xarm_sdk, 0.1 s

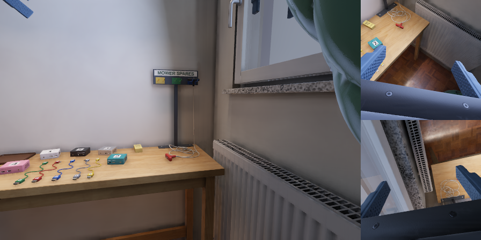R 617 -406 1358, 0 0 -100, 0 100 0, 110. L 583 197 1296, 41 -70 -59, -88 -46 -6, 110. Camera 148 -18 1111, 96 -23 -13, -23 -97 0
right.set_servo_cartesian([616.9, -406.5, 1358.2, -179.9, -0.1, -180.0])
right.set_gripper_position(850)
left.set_servo_cartesian([583.5, 196.8, 1295.6, -173.9, -53.5, -67.3])
left.set_gripper_position(850)

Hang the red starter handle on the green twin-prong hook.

right.set_servo_cartesian([617.3, -406.7, 1364.2, -180.0, 0.0, -180.0])
left.set_servo_cartesian([583.9, 197.5, 1301.9, -173.8, -53.5, -67.4])
